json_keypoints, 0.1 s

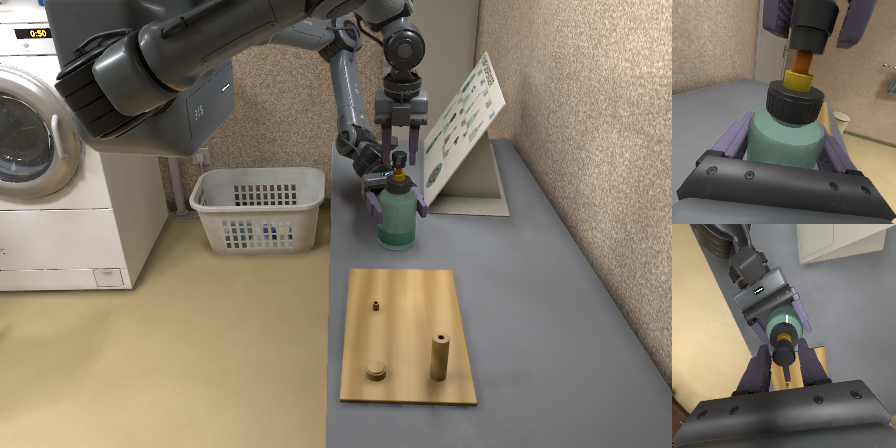R 415 78 989, 0 0 -100, 100 8 0, 38. L 423 58 881, 39 -92 -7, -92 -39 0, 79. Base. Camera 486 -965 1454, -16 85 -51, 98 17 -2
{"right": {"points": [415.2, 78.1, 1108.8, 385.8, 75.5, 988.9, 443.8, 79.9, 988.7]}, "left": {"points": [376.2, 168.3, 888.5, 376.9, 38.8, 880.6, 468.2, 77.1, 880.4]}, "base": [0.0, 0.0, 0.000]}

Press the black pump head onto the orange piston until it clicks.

{"right": {"points": [415.3, 78.1, 1108.6, 385.8, 75.5, 988.7, 443.9, 79.9, 988.5]}, "left": {"points": [376.2, 168.3, 888.4, 370.0, 35.8, 880.8, 475.1, 80.0, 880.4]}}
